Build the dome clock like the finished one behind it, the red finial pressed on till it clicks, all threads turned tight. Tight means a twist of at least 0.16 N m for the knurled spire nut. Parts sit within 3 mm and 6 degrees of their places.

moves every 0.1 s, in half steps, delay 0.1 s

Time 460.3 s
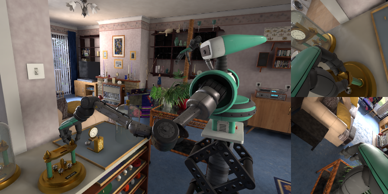C513 R579505601500600500414500551096t515488623i521606624m504606625r487607622l472604602e645528585 L420596414499600500597500477014t516468624i523439624m506438624r491460561l479461555e521568379

L499494497502602501500t499491497i499503499m500504498
L498496499503588499500t500498500i500501500m500501500r500500501l500500501
L497496501503574499500t500501500i500499500m500499500
L499496502502564501500t499502500
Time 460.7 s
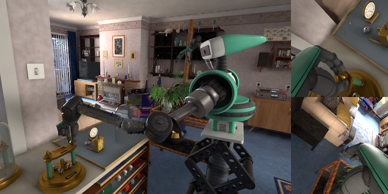C513 R579505601500600500414500551096t515488623i521606624m504606625r487607622l472604602e645528585 L420596413499600500558500418015t518468624i524438625m506437625r491460559l479461553e513562386

L501496503502522501500i500499500m500498500
L502496501500470500500t499501500m500498500
L503498497500442500500t499500499i500499500
L503498499502428501500
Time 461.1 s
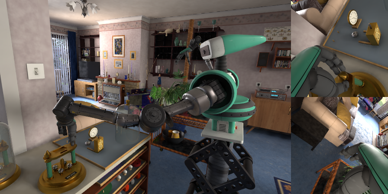C513 R579506601500600500414500550096t515488623i521606624m504606625r487607622l472604602e644528585 L420595413499600500545500411020t517471624i524437625m506435625r491460560l479461554e510559389

L500500500502412501500
L499500504501400498500
L499500504501394498500
L499500504502392501500r500500501l500500501
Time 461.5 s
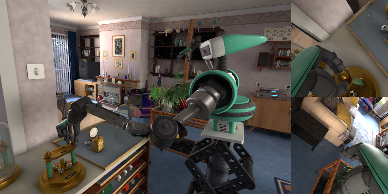C513 R579505601500600500414500551096t515488623i521606624m504606625r487607622l472604602e645528585 L420595413499600500589501455021t516471624i524436625m506435625r491460560l479461554e520566379

L499500502502392501500
L500498500500390500500
L500498500500388500500
L501500503500386500500t499502501i500503501m500503501r499499505l500500504
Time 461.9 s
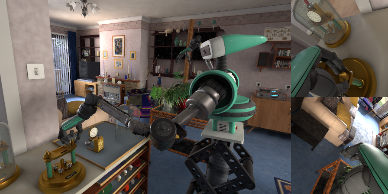C513 R579505601500600500414500551096t515488623i521606624m504606625r487607622l472604602e645528585 L420596413499600501594501533022t516472624i524436625m506435625r491460561l478461555e518569384

L500500504499388497500m500504501
L500500504499416497500i500503500m500504500
L503498503499498497500t500494499i500503499m500502499r500500501
L503498499499574497500t500488497i499505498m500504498r500500498l501500498
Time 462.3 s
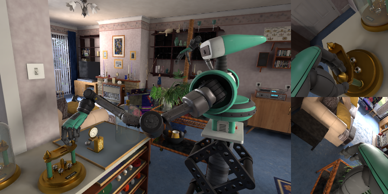C513 R579505601500600500414500551096t515488623i521606624m504606625r487607622l472604602e645528585 L419596413498600501546500589021t515474625i524438626m506438626r490459566l478461559e509568403

L503498499500606500500t501484496i499507498m500506497r500500497
L501498498500612500500t501485496i499507498m500506497r500500497l501499497e541498406
L500498500500612500500t500486496i499508497m499506497r500500497
L500498500500612500500r500500497l501500498
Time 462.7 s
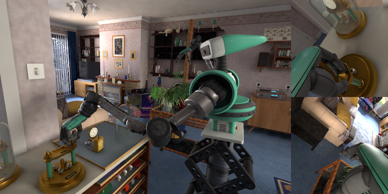C513 R579505601500600500414500551096t515488623i521606624m504606625r487607622l472604602e645528585 L420596413499600500591501541015t517469624i524440625m506439625r490460563l479460557e517570387

L500496500502610501500m500506498r500500497l500500498
L499496497503608499500r500500497l500500498
L499496497503606499500
L501494498502604501500t499490497i498505499m500505498l500500499
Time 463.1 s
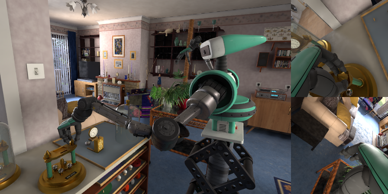C513 R579505601500600500414500551096t515488623i521606624m504606625r487607622l472604602e645528585 L420596413500600500592500462014t516469624i524441625m506439625r490460560l479460554e520566378

L500494500502590501500t500496499i499502499m500502499r500500501
L500496500502576501500t500501500i500500499m499500500l500500501
L500496500502568501500t499501500i500499500m500499500
L501496503503532499500t499502500i500499500m500498500
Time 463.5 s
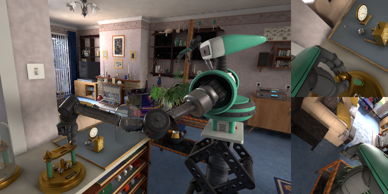C513 R579505601500600500414500551096t515488623i521606624m504606625r487607622l472604602e645528585 L420596413499600500549500413016t517470624i524439625m506438625r490460560l478460553e511560388

L502496501501478498500t499503500i500499500m500497500
L501498496500446500500
L503498497500430500500
L502500501500414500500t500499500
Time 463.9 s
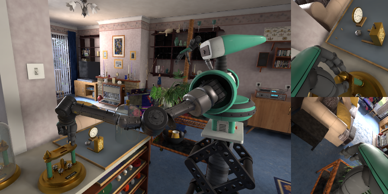C513 R579506601500600500414500550096t515488623i521606624m504606625r487607622l472604602e644528585 L420595413499600500553501415022t516473624i525437625m506435625r490460560l478460554e512561387

L499502504502402501500e541536467
L499500504502396501500
L499498504502392501500i500499500m500499500r500500501l501500501
L499498502500390500500t499501500i499498500r500500502l501501502
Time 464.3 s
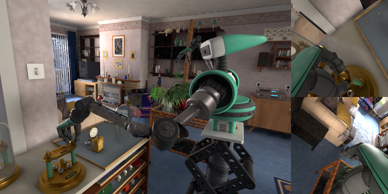C513 R579505601500600500414500551096t515488623i521606624m504606625r487607622l472604602e645528585 L420596413499600501595501469021t516472624i525436625m506435625r490460560l478460554e521568379

L499500502500390500500i499497500m501499500r500499503l501501504
L499500502500388500500r500499503l500501504
L502498501501388498500t499498500i500503500m500502500r500500504l500500503
L501498503499388497500t500496500m500505500
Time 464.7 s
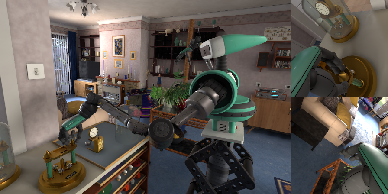C513 R579505601500600500414500551096t515488623i521606624m504606625r487607622l472604602e645528585 L420596413498600501587501549024t515473624i524434625m506434625r490459563l479461558e517571388

L500500504499404497500i500504500
L500498504499480497500t501498500i499500500m500500499
L502498501498564499500t501494498i499501499m500501498r500500499l500500499
L501498496498604499500t501489496i499504498m500505497r500500497l500500497
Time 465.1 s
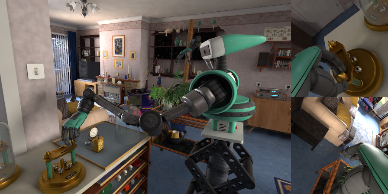C513 R579506602500600500414500551096t515488623i521606624m504606625r487607622l472604602e645528585 L420596414498600501549500587018t515470624i524437625m506437625r490460566l479461559e510569403

L501498496500610500500t500486496i499506498m500506498l501500497
L501498498500612500500r500500497
L498498499500612500500r500500497l501499498
L498498499502610501500t498488496l500500498
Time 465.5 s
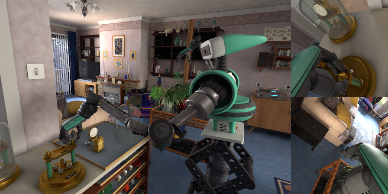C513 R579505601500600500414500551096t515488623i521606624m504606625r487607622l472604602e645528585 L420596414499600500597501526016t517468624i523438624m506438624r490460563l479461557e519571385

L499496497502608501500r500500497l500500498
L499496497502608501500i500505499l500500498
L499496497502606501500t499490497i500504499m500504499r500500498
L498496499502594501500t499496499i500502500m500502500r500499500l501500500
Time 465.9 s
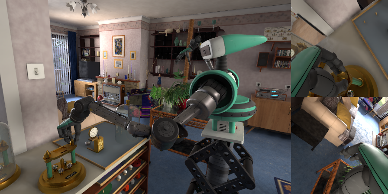C513 R579505601500600500414500551096t515488623i521606624m504606625r487607622l472604602e645528585 L420596413499600500585500448016t516468624i523438625m506438624r490460560l479460554e519567380

L498496499502578501500t500501500i499500500m500500499r500500502l500500501
L497498501502568501500i499499500m500499500
L501498503502554501500t499501500i499499500m500498500r500500501
L503496503502530501500i500500499
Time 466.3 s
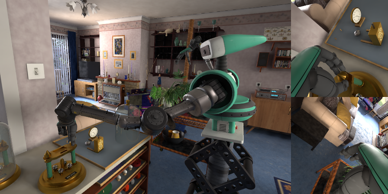C513 R579505601500600500414500551096t515488623i521606624m504606625r487607622l472604602e645528585 L420596413499600500540501409019t517470624i523436625m507437624r491460561l479460554e509558391

Lm500499500
hold
hold
L498500499498472499500
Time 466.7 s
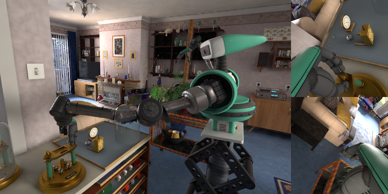C513 R579505601500600500414500551096t515488623i521606624m504606625r487607622l472604602e645528585 L420595413498600501528501404020t516471624i523436624m507435625r491460561l479460554e506553395

L498498499498444499500t500499499
L503498497500434500500
L503498499502424501500
L500500500502408501500
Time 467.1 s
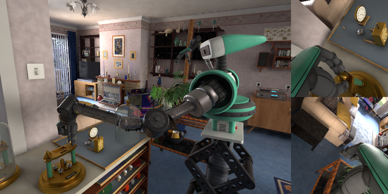C513 R579505601500600500414500551096t515488623i521606624m504606625r487607622l472604602e645528585 L420595413499600500557500418020t516471623i523436624m507435625r491460561l479460554e513562386

L497500501502398501500
L499498504502394501500
L499500504503392499500i499502500
L499500502503390499500t500500501i500501500
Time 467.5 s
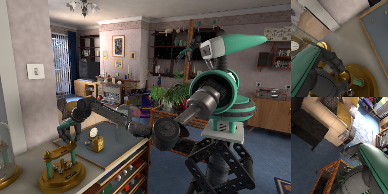C513 R579505601500600500414500551096t515488623i521606624m504606625r487607622l472604602e645528585 L420595413499600500597501477020t516471623i523436624m507435625r491460561l479460554e521567378

L499498502500390500500
L499498502498388499500
L501500503499388497500t499502501i501502501m500504501r499500505l500501505
L501500503501388498500t499501500
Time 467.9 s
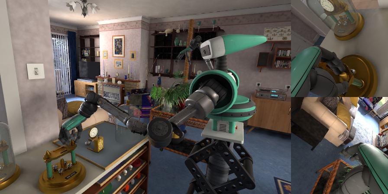C513 R579505601500600500414500551096t515488623i521606624m504606625r487607622l472604602e645528585 L420596413498600501583501556021t516472624i523437624m507435625r491460561l479460554e516570390

L501498503499430497500i500503501
L503498503499518497500t500491498i499501499m500502498
L502500501498584499500t501485497i499504498m499505497r500500498l501499498e532516418
L503498499500608500500t501484496i499505498m499506497r500500497
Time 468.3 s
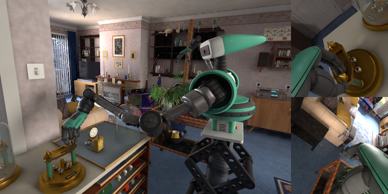C513 R579506602500600500414500550096t515488623i521606624m504606625r487607622l472604602e645528585 L420596413499600501555500584018t515471624i524439625m507438626r490460566l478461559e511569401

L501498498500612500500t500485496m500506498l501499497
L498498499500612500500i499506498m500507497r500500497
L498498499500610500500r500500497l500500498
L498496499503608499500l500500498
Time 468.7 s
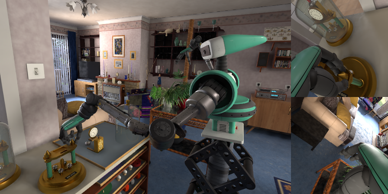C513 R579505601500600500414500551096t515488623i521606624m504606625r487607622l472604602e645528585 L420596414499600500598501517015t517469624i523439625m506438625r490460562l479460556e519569382

L499496497503608499500t499486495r500499497l500500498
L499496497502606501500
L501494498502602501500t499491497i500504499m500504498r500500499
L500494500504588501500t499498500i500501500m500501500r500501501l500500501
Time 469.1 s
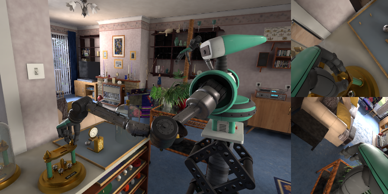C513 R579505601500600500414500551096t515488623i521606624m504606625r487607622l472604602e645528585 L420596413499600499581500441015t517468624i523439625m506439625r490459559l479460554e518565380

L499496502504574500500t500501500i499500500m500499500
L499496502502564501500t500502500i499499500m500499500r500500501
L501496503500522500500t499502500i500498500m500498500
L502498501500468500500t499502500m500498500
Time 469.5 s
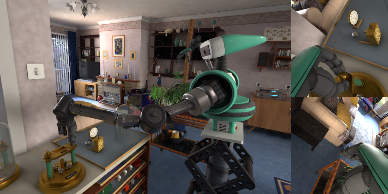C513 R579505601500600500414500551096t515488623i521606624m504606625r487607622l472604602e644528585 L420596413498600501536501407019t517471624i523437625m506437625r490460560l478460554e508556392

L501498496500440500500m500498500
L501498496500428500500
L500500500501412498500i500499500m500499500r500500502l501500501e546534454
L499502504503398499500e537534471
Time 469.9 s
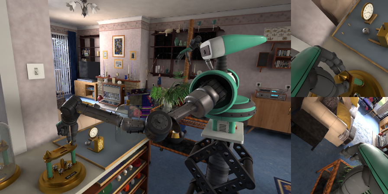C513 R579505601500600500414500551096t515488623i521606624m504606625r487607622l472604602e644528585 L420595413499600500566501425023t516472624i524435625m506435625r490460560l478460555e515563383

L499500504502394501500r500500501
L499498504500394500500r500500501l500500501
L499500502500392500500t499501500i500499500m500499500r500500502l500500502
L500500500500388500500l500501502
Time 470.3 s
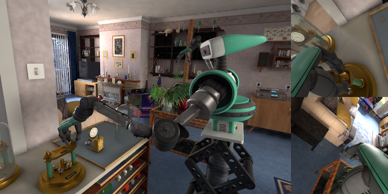C513 R579505601500600500414500551096t515488623i521606624m504606625r487607622l472604602e645528585 L420595413499600501600501493023t516473624i524435625m506434625r490460562l479460556e521569380

L502498501500388500500i500499500r500500502l500501502
L501498503499388497500t499496500i500504500m500504500r500500503l500500502
L501500503499388497500t499495500r500500502
L500500504498416499500t500495500i500505500m500505500
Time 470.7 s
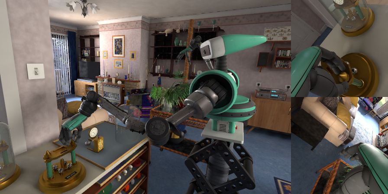C513 R579505601500600500414500551096t515488623i521606624m504606625r487607622l472604602e645528585 L420596413498600502573500569023t515473624i524435625m506434625r490460565l478461558e514571394

L501498503498498499500t501497499i500500499m500500499
L501498498499574497500t501493498i499502499m500502499r500500498l501500499
L501498496499606497500t501488496i499505498m500505497r500500497l501500497
L501498498500612500500t500486496i499506499m500506498r500500497
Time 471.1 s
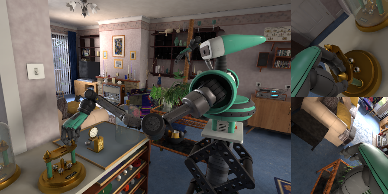C513 R579506602500600500414500550096t515488623i521606624m504606625r487607622l472604602e645528585 L420596413499600501566500575017t516470624i523438625m506437625r490460565l479461559e513571397

L500498500502612501500t499486496m500506498r500500497l501500497
L500498500502612501500i499506498r500500497
L498498499500610500500r500500497l500500498
L499496497502608501500t499487496r500500497l500500498
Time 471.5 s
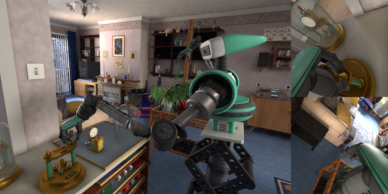C513 R579505601500600500414500550096t515488623i521606624m504606625r487607622l472604602e645528585 L420596414499600500600501501015t516468624i523439625m506438624r490460561l479460555e520570381

L499496497502608501500l500500498
L499494497502604501500t499490497i500504499m500504498
L500494500502590501500t499497499i500502499m500502499r500500501l500500501
L500496500502576501500t500501500i499500500m500499500
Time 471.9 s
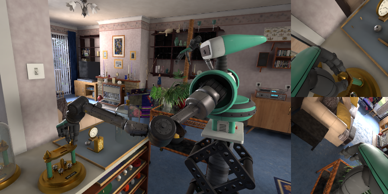C513 R579505601500600500414500551096t515488623i521606624m504606625r487607622l472604602e645528585 L420596413499600500578500437015t516468624i523439625m506438625r490460559l479460553e516565383

L499496502502568501500t500501500i499499500m500499500
L499496502502532501500t500502500i500499500m500498500
L502496501500480500500t499502500i500499500m500498500
L501498496501444498500
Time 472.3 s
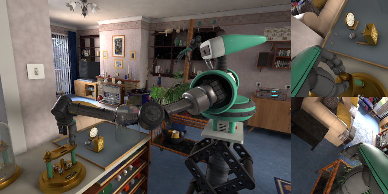C513 R579505601500600500414500551096t515488623i521606624m504606625r487607622l472604602e645528585 L420596413498600501535501406020t517472624i523437625m506436625r491460560l479460554e508556393

L503498499501430498500
L500500500500414500500
L499502502500400500500
L499500502502396501500i500500499
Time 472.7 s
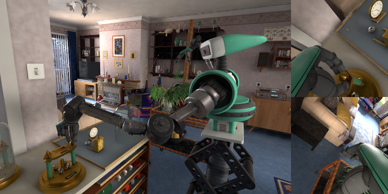C513 R579505601500600500414500551096t515488623i521606624m504606625r487607622l472604602e645528585 L420595413499600500576500436022t516472624i523435625m506435625r491460560l479460554e517565382

L499498504502394501500
L499498502500392500500r500500501l500500501
L499500502500390500500i500500501r500500502
L499500502500388500500i500499501m500499500l500500502
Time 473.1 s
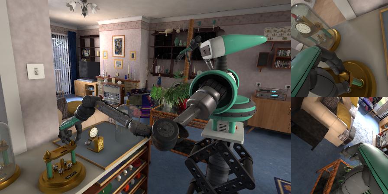C513 R579505601500600500414500551096t515488623i521606624m504606625r487607622l472604602e645528585 L420595413499600501600501509022t516472624i523435624m506435625r491460560l479460554e520569381

L502500501500386500500t499498500m500502501r499500505l500501505
L501498503501388498500t499495500i500504500m500504500
L500500504499404497500t500498500
L501498503499480497500t501499500i500502500m500501500
